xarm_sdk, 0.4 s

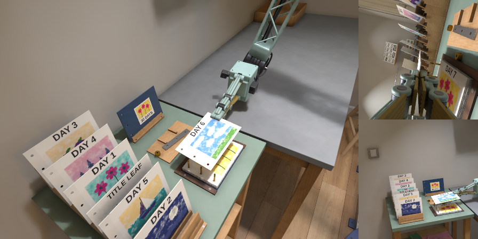R 814 8 102, 14 99 -9, 5 -9 -99, 1. Base. Camera 664 544 574, 36 -66 -66, -90 -42 -7
arm.set_servo_cartesian([814.3, 8.0, 102.2, -95.0, -3.4, -7.9])
arm.set_gripper_position(3)
base.move(0.0, 0.0, 0.0)

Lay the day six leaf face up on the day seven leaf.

arm.set_servo_cartesian([799.4, 7.4, 73.7, -95.0, 0.1, -6.2])
arm.set_gripper_position(0)
base.move(-0.2, 0.0, 0.0)
